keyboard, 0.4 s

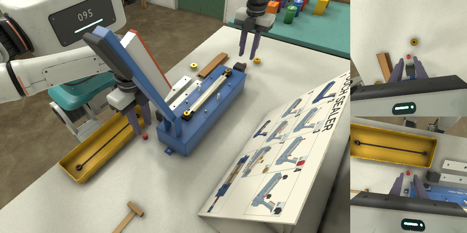R -135 521 427, 0 100 1, 61 0 79, 34. L 256 521 777, 0 100 0, 79 0 -61, 35. Camera 1385, -5 75 66, 100 6 0

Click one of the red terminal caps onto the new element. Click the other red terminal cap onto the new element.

R> f20 L> a1 f20 s1
